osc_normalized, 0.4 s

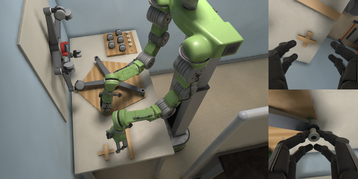R 497 20 84, 30 5 -95, 8 99 7, 11, tips 19 -13 146, 18 15 147, -18 8 144, -18 -8 144. L 482 301 139, 19 6 -98, -30 95 0, 78, tips 18 47 146, 18 -47 147, -18 -47 146, -18 47 147. Base. Camera 499 719 1259, -16 -54 -82, -96 28 1

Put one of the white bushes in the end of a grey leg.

[0.000, 0.000, -0.023, 0.000, 0.000, 0.000, 1.00, 0.000, 0.000, 0.000, 0.000, -0.012, -0.004, 0.000, -0.011, -0.004, 0.000, 0.011, -0.003, 0.000, 0.000, 0.000, 0.000, 0.000, 0.000, -0.24, 0.000, 0.000, 0.000, 0.000, 0.000, 0.000, 0.000, 0.000, 0.000, 0.000, 0.000, 0.000, 0.000, 0.000, 0.000]
